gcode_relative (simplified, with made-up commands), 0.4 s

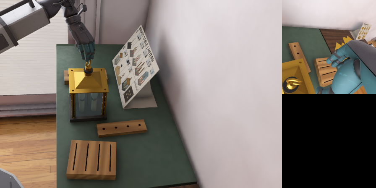R 665 80 1172, 0 0 -100, 43 -90 0, 56, tips 15 12 122, 21 83 123, 4 83 123, -13 88 120, -28 85 106. Base. Camera 388 -916 1906, 38 64 -67, 91 -39 15

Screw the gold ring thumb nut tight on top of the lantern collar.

G91 G1 X-28.5 Y-32.6 Z21.3 A0.0 B-0.1 C0.1 S56.9
M100 (ring) 0.0 -3.2 0.5
